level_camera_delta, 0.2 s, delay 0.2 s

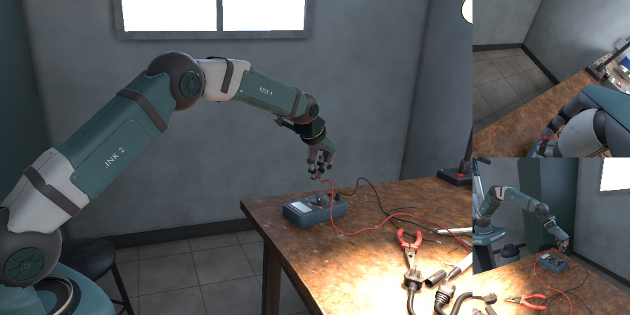R 224 392 928, -10 99 9, 86 4 51, 0, tips 15 38 124, 17 57 125, 7 45 63. Camera 485, 0 35 94, 100 0 0

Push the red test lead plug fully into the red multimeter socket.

R536512482500498491501t502516494i502485494m500500500
